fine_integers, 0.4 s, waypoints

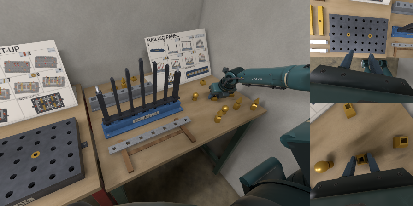R 511 -602 17, 43 -16 -89, -36 -93 -1, 35. L 387 273 313, 33 -6 -94, -17 -99 0, 45. Base. Head -27 41. Camera 105 -38 510, 67 -34 -66, -45 -89 0
51091,-60183,1661,29287,-5483,7058,3469,38689,27261,31291,30568,-2633,5325,4512,0,0,0,-4633,7194

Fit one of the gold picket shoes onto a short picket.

51080,-60163,1673,29223,-5439,7005,19,38691,27261,31290,30568,-2634,5325,4512,1,-3,-1,-4633,7194
